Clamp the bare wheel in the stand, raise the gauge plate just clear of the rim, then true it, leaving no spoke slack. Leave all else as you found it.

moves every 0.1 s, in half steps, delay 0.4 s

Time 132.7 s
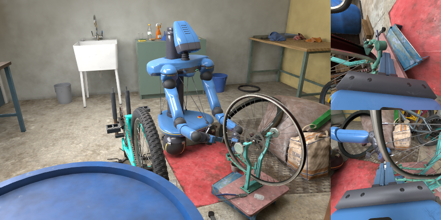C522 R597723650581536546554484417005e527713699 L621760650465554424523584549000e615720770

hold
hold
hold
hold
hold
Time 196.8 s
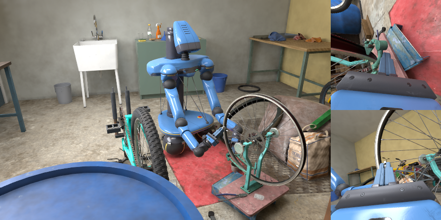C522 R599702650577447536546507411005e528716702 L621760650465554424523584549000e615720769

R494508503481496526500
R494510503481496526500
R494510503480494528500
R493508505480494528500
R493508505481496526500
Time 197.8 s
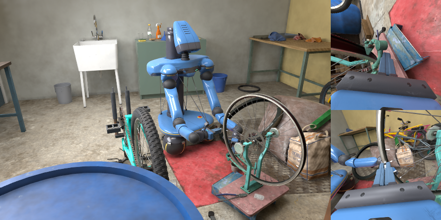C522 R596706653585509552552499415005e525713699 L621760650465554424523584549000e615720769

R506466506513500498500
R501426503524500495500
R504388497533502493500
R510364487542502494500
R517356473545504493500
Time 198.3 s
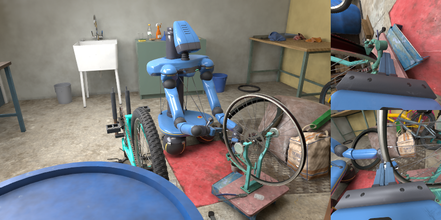C522 R598705656582524553554500416005e527712698 L621760650465554424523584549000e615720769

R524360461547508494500
R526368441547510494500
R525376427544510495500
R520400427539512496500
R515428435530512496500
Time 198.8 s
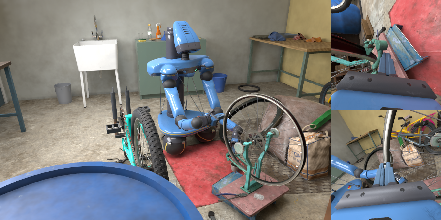C522 R600672652584501555552527419005e530700689 L621760650465554424523584549000e615720769

R509464459518506496500
R503490483
hold
R499502497500502500500
hold
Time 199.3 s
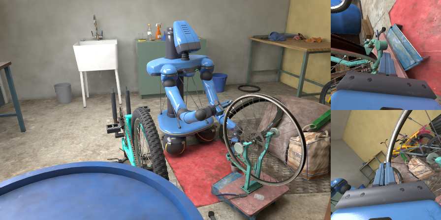C522 R606644636588481544547552428005e533683681 L621760650465554424523584549000e615720769

hold
hold
hold
hold
hold
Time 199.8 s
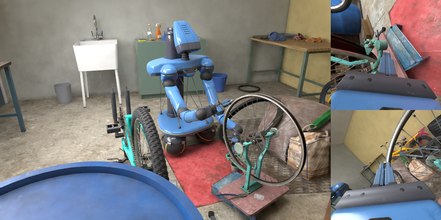C522 R606644635588481543546553429005e532683681 L621760650465554424523584549000e615720769

hold
hold
hold
hold
hold
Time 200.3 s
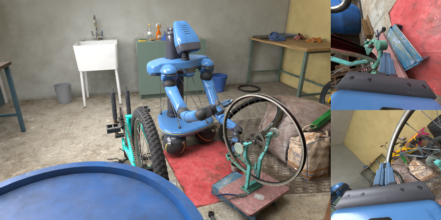C522 R606644635588481543546553429005e532683681 L621760650465554424523584549000e615720769

hold
hold
hold
hold
hold
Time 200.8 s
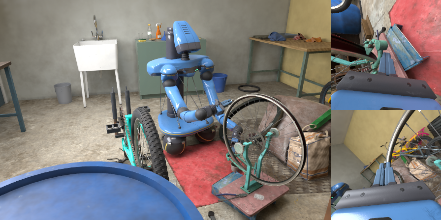C522 R606644635588481543546553429005e532683681 L621760650465554424523584549000e615720769

hold
hold
hold
hold
hold
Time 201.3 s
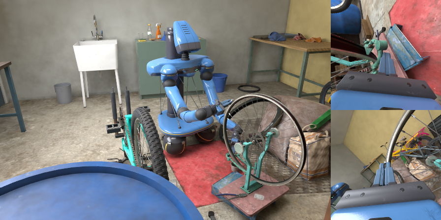C522 R606644635588481543546553429005e532683681 L621760650465554424523584549000e615720769

hold
hold
hold
hold
hold
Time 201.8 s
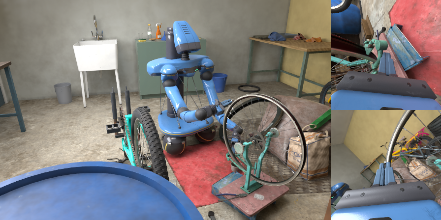C522 R606644635588481543546553429005e532683681 L621760650465554424523584549000e615720769

hold
hold
hold
hold
hold
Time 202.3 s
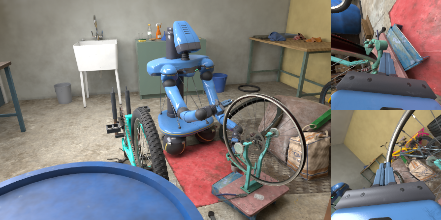C522 R606644635588481543546553429005e532683681 L621760650465554424523584549000e615720769

hold
hold
hold
hold
hold
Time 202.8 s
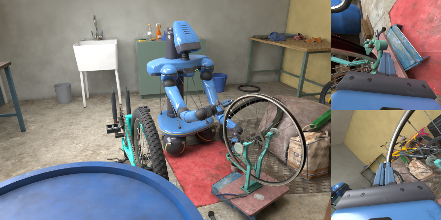C522 R606644635588481543546553429005e532683681 L621760650465554424523584549000e615720769

hold
hold
hold
hold
hold
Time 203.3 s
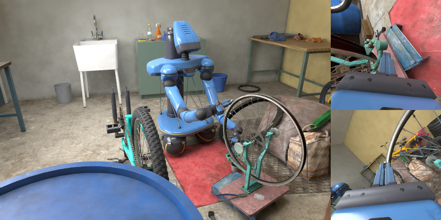C522 R606644635588481543546553429005e532683681 L621760650465554424523584549000e615720769

hold
hold
hold
hold
R491544511486498501500
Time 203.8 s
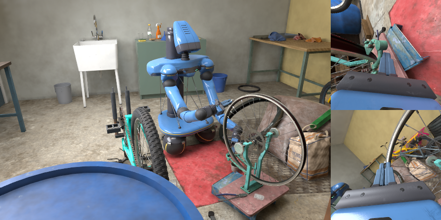C522 R606644635588481543546553429005e532683681 L621760650465554424523584549000e615720769

R485586526473494503500
R483602527469494503500
R483600527468494505500
R482600529468494505500
R483600530468494505500
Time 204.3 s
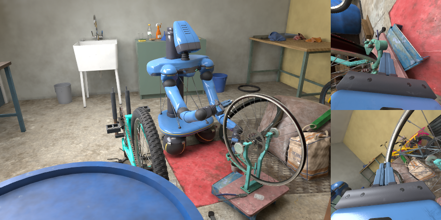C522 R605650637588485545547547425005e531688682 L621760650465554424523584549000e615720769

R484600528468492505500
R483600527468492505500
R483600527468494505500
R485598526468494505500
R495590529470494504500
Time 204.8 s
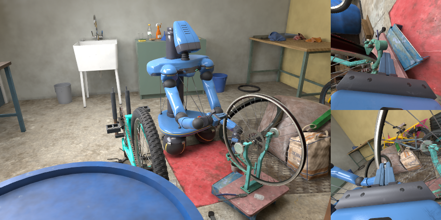C522 R600678645585503552550524417005e529700689 L621760650465554424523584549000e615720769

R505578532475496504500
R510548524485498503500
R510510510497498501500
R504464505513500498500
R503422504525500496500
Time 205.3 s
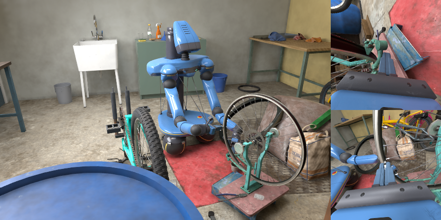C522 R597704654582522553554501416005e527711698 L621760650465554424523584549000e615720769

R504386497535502494500
R510362487544504495500
R519354474547506494500
R527356460548508492500
R528364442547510494500
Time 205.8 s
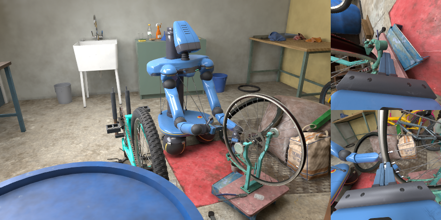C522 R598696656582518555554507416005e528709696 L621760650465554424523584549000e615720769

R526374428546510496500
R521396425539510496500
R515426435531510497500
R508462461
R504488484507504499500
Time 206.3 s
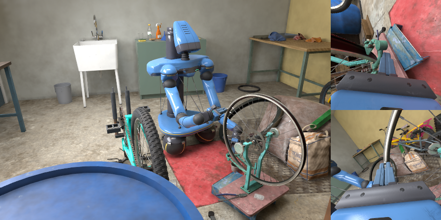C522 R604657645586491551550540423005e532691684 L621760650465554424523584549000e615720769

hold
hold
hold
hold
hold
